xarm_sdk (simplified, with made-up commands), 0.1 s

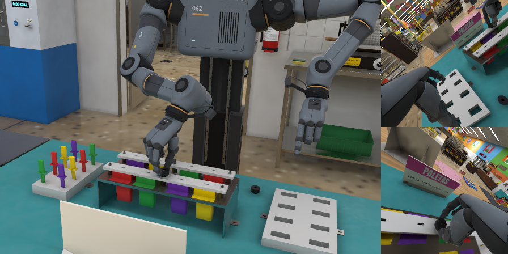R 635 -26 147, 1 0 -100, 86 -51 1, 10, tips 13 28 123, 25 63 124, 6 45 63, -14 42 56. L 460 336 197, 1 1 -100, -100 7 -1, 71, tips 17 13 122, 29 -105 123, 6 -44 78, -13 -40 67. Base. Camera 1538 260 622, -91 -22 -35, -25 97 4
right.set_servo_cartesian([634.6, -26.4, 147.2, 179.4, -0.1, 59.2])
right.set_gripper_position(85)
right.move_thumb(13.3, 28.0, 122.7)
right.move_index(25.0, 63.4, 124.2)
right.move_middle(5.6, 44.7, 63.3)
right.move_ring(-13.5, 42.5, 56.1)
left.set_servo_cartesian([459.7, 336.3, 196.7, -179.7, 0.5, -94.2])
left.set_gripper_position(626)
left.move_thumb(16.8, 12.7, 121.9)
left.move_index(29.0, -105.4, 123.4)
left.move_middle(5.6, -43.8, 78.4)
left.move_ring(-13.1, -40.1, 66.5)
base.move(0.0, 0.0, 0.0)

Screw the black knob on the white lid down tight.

right.set_servo_cartesian([634.7, -26.3, 147.1, 179.4, -0.1, 58.5])
right.set_gripper_position(0)
right.move_thumb(23.3, 47.0, 116.7)
right.move_index(23.0, 45.4, 117.2)
right.move_ring(-13.4, 42.1, 56.4)
left.set_servo_cartesian([459.4, 335.6, 195.5, -179.7, 0.5, -94.2])
left.set_gripper_position(583)
left.move_thumb(16.8, 9.7, 122.9)
left.move_index(28.0, -96.4, 125.5)
left.move_middle(5.6, -44.2, 74.6)
left.move_ring(-13.3, -40.2, 65.9)
